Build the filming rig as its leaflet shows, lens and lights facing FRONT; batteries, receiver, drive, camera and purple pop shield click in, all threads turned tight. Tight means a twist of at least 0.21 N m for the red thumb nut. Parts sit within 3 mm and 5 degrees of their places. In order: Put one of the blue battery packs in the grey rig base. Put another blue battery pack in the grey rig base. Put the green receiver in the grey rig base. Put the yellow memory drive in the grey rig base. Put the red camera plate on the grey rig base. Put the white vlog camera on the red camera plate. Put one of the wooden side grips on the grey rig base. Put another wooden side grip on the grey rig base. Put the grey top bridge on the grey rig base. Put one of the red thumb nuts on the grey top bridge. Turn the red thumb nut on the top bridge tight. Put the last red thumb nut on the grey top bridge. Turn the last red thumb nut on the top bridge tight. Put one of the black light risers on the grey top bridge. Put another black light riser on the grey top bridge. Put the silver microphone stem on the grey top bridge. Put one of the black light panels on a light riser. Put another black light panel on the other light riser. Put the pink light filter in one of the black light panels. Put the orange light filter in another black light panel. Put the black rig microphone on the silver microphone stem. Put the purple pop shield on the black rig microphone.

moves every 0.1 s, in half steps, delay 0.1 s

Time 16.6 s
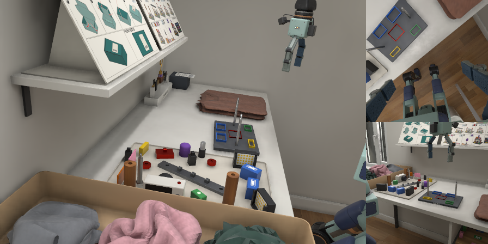C522 R610553543500600500558500581138e660462474

hold
B501503500
B502509500
B504517500
B506524500
B507528500
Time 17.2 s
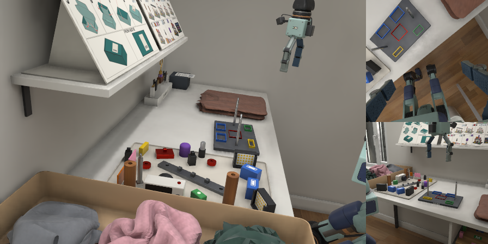C522 R607553540500600500558500581138e657462471

B507529500
B507527500
B506522500
B504515500
B501507500
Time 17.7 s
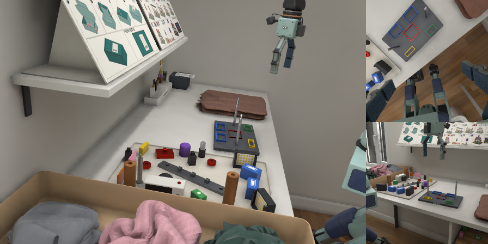C522 R595553530500600500558499581138e645462461

hold
hold
hold
hold
R490506489499500497460
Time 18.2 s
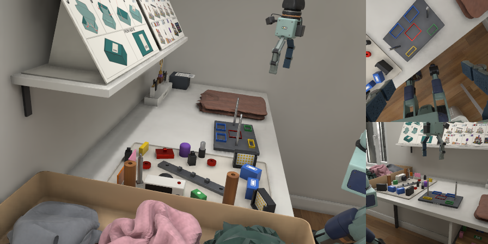C522 R595553530500600500558500581138e644462460

R478518475496500494460
R466540459494502493460
R461558445494502493460
R460568432494502493460
R460568427495502496460
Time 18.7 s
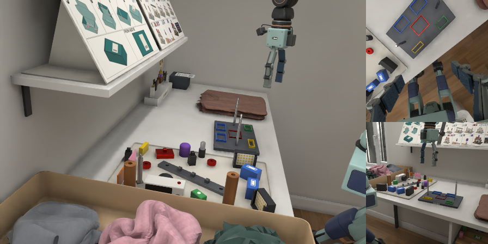C522 R587563520506600496559499581098e640462462

R461568421498502499460
R464564418500502500471
R468560415501502503500
R468560414502502505500
R471560413502502505500
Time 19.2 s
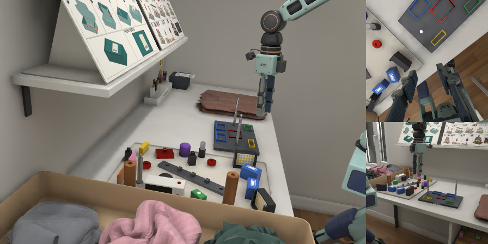C522 R577581497507600496561499579047e635463462

R472558415502502505500
R471558413502502505500
R471558413502502505500
R471558413502502505500
R475554419502502505500
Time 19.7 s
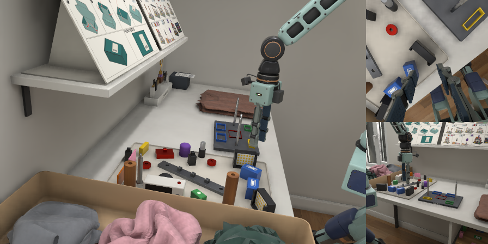C522 R569598473503600499562499578047e628465460

R481546439502502505500
R488536462
R495520482
R498506495
hold
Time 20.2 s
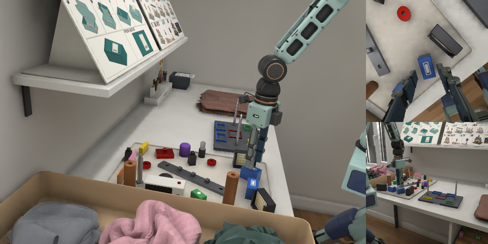C522 R565608461500600500563500578047e619468458

hold
R498508504
R498516505
R498528504
R499536502
R500536500
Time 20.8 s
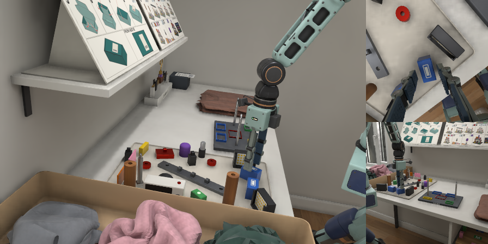C522 R565611461500600500563500578047e615469459

R500530500
R500520500
R500506500
hold
hold
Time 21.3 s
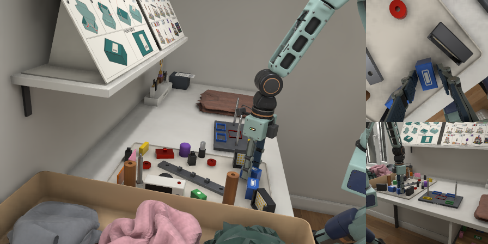C522 R565618461500600500563500578047e610472460

R500500500500500500473
hold
hold
hold
hold
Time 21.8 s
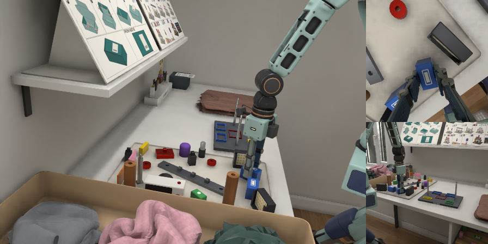C522 R565618461500600500563500578032e610472460

hold
R500496500
R499474502
R495448506500504500500
R486426522502514501500
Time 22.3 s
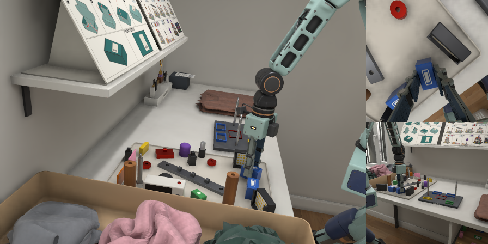C522 R565616461500600500563500578031e612471460

R476420540500524500500
R466438566500536500500
R461464588500544500500
R460490598500544500500
R462504606500544500500
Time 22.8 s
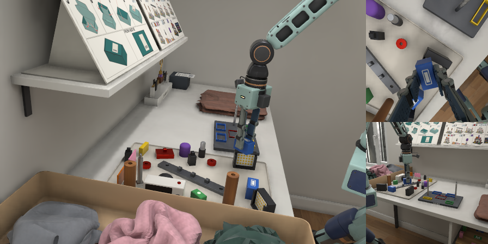C522 R558599475500600500581500558031e620468461

R466514605502544501500
R470520607502542501500
R475522605502542501500
R483522606502542501500
R497522606502542501500
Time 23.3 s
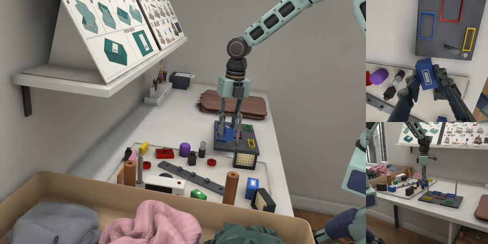C522 R549602505501600500598500520031e608476472

R505522596501538503500
R510528570502528501500
R510530542502518501500
R503518517502508501500
R502504505
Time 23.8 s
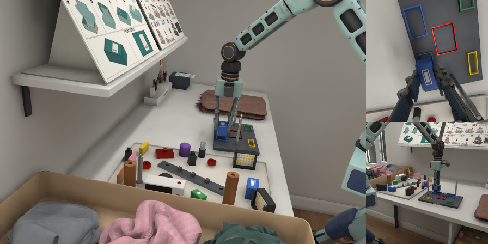C522 R550610527500600500599500490031e602485483

hold
hold
hold
R501504498
R499508497
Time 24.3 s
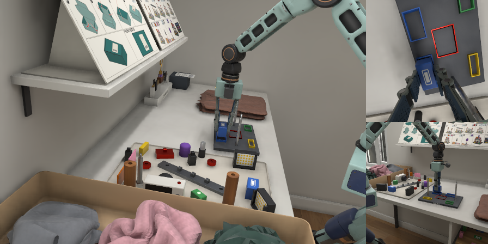C522 R550610527500600501599500489031e602485483

R499510497
R500510500
R500510500
R500510500
R500510500
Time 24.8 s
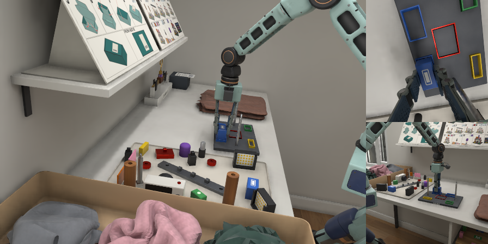C522 R550613527500600501599500489031e601486484

R500514500
R500516500
R500520500
R500524500
R500526500
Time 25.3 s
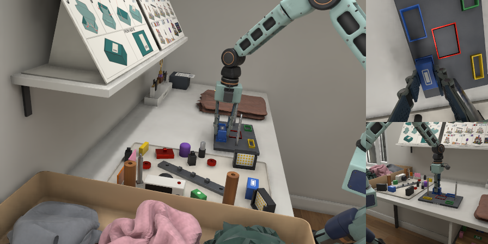C522 R550614527500600501599500489031e601487484

R500530500
R500534500
R500538500e493516516
R500536500
R499502502e498500495
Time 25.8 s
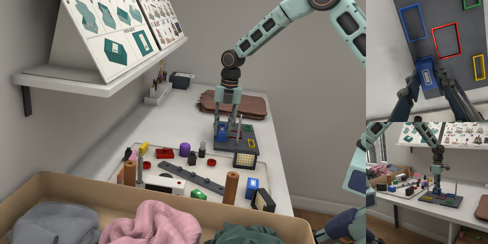C522 R550615527500600501599500489031e600488485

hold
hold
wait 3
R500500500
R500498500
hold
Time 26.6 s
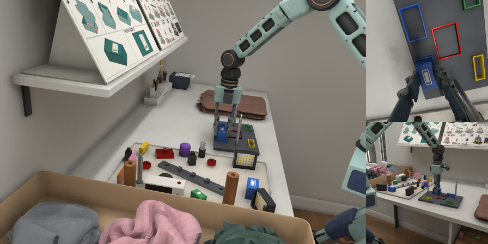C522 R550615527500600501599500489031e600487484

hold
R500498500498500499516
hold
hold
hold
hold
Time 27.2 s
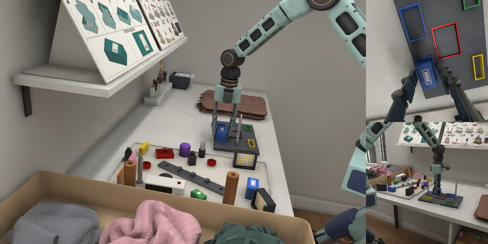C522 R550615527500600500599500489047e600487484

hold
R500488500
R500464500
R498452495
R492454483
R483466460500502500500
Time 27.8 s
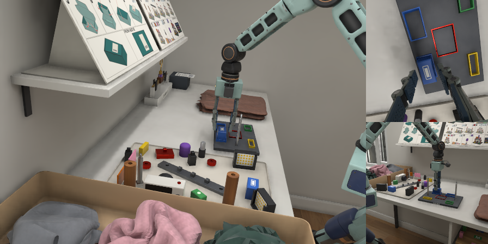C522 R550608527500600500599500489047e603484482

R476482430500504500500
R482492407500506500500
R495494397
R509492392500504500500
R517494394498506499500
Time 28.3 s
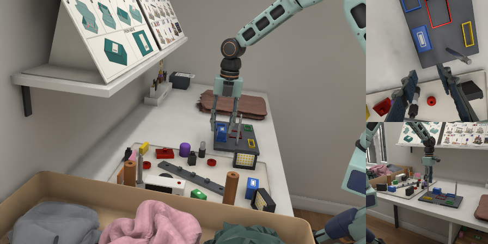C522 R546603507500600500599500486047e605478471

R522496396498506499500
R525498395498504499500
R525500395498504499500
R526504393498504499500
R524504397500504500500
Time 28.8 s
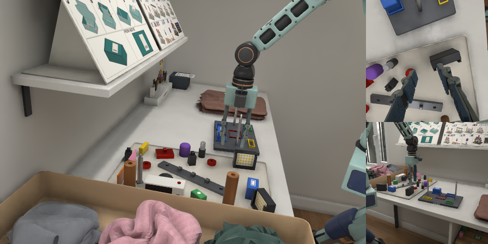C522 R552602477500600500598500481047e612471457

R526506398498504499500
R526508398498504499500
R524510401498506499500
R522512416
R516516439498502499500
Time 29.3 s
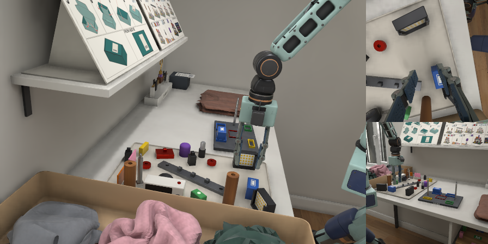C522 R559604449500600500597500476047e617468446

R507516464
R502510486
R501502498
hold
hold
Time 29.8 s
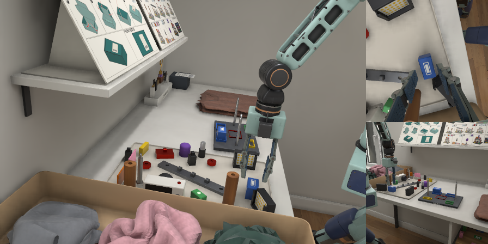C522 R561607440500600500597500475047e616468443

R502508501502500501500
R502518501
R502528501
R499536502
R499540502
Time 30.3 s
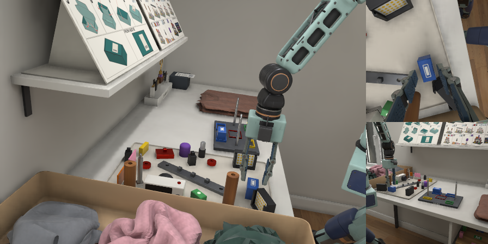C522 R562611440500600500597501475047e613470443

R500536500
R500520500
hold
hold
R500498500500500500473
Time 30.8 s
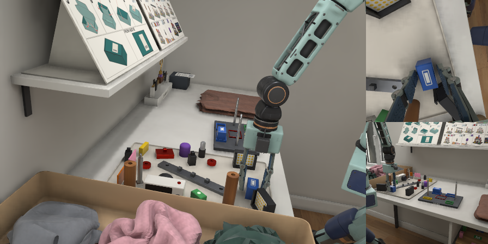C522 R562618440500600500597500475047e608473442

hold
hold
hold
hold
hold
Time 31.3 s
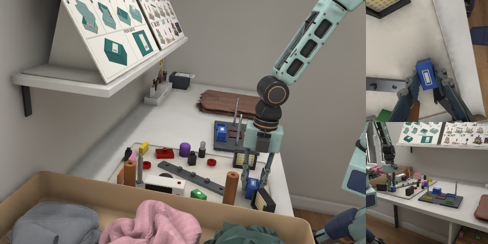C522 R562618440500600500597500475031e608473442

R499498502
R495480511
R491462525
R486452551
R480448574501498498500
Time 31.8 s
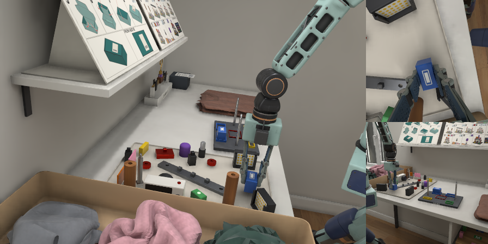C522 R560612444499600500597501475031e611471444

R479452587501496498500
R476460592
R475464596502496501500
R477470595
R480476598502498501500
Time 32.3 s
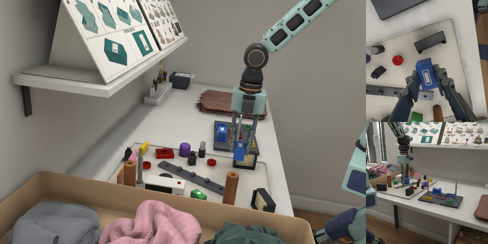C522 R554600469500600501598500478031e615469453

R480482598502496501500
R482488599
R483492602500496500500
R487496604500496500500
R489500603500496500500
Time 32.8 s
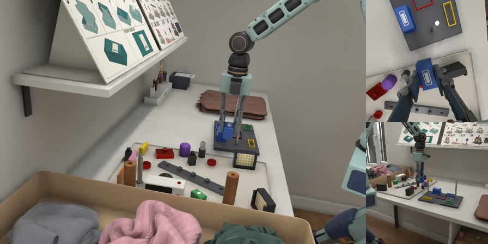C522 R549596497501600500598500482031e611472463

R494502602
R497506604501496503500
R503508602501496503500
R507510602502496501500e491530559
R511516599
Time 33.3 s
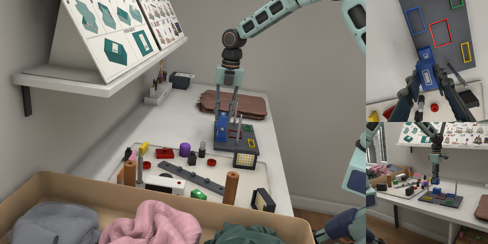C522 R549598529500600500599500486031e605482480

R515524599500498500500
R516532592500496500500
R517540584502496501500
R513540554
R507536527
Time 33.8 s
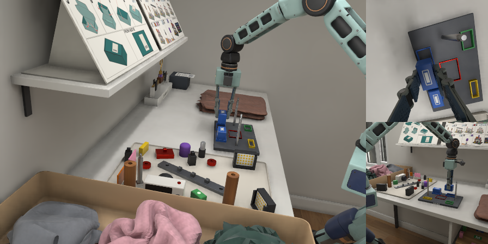C522 R553608552500600499599499488031e602493495

R500522509
hold
hold
hold
R500500500
R500504500
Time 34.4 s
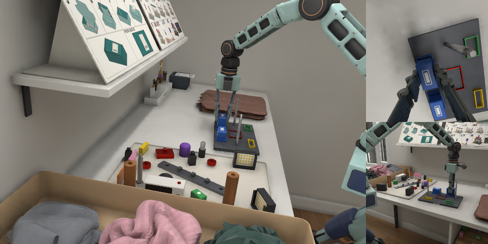C522 R553610553500600500599500488031e602494496

R502508501500498500500
R502510501
R500510500
R500510500
R500510500
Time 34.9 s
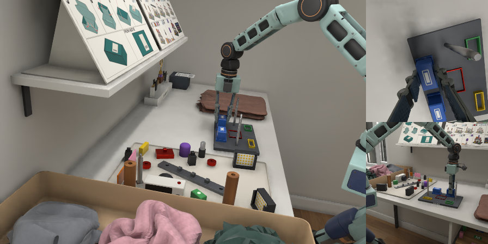C522 R553613553500600500599500489031e601495497

R500514500
R500516500
R500520500
R500524500
R500528500
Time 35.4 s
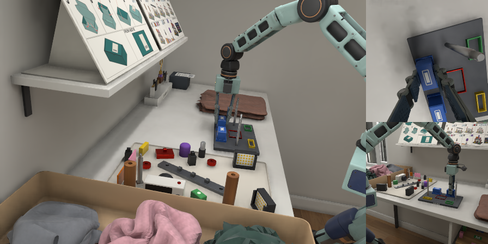C522 R553613553500600501599500489031e601496497

R500532500
R500536500
R500540500
R500544500
R497502503
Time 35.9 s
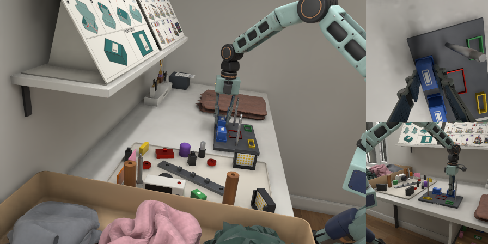C522 R553614553500600501599500489031e601497498

R499496502
hold
hold
hold
hold
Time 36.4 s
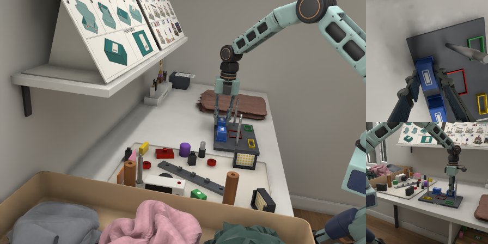C522 R553615553500600500599500489031e601497497

R500494500
R500492500
hold
hold
R500498500
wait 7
R500500500500500500510
hold
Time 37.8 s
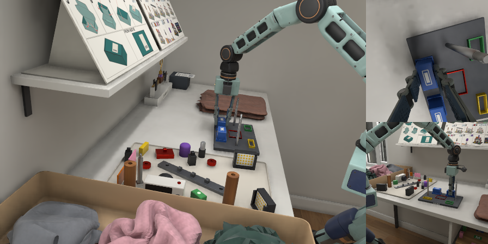C522 R553615553500600500599500489031e600497497

hold
hold
R501496498
R501472498
R501450498
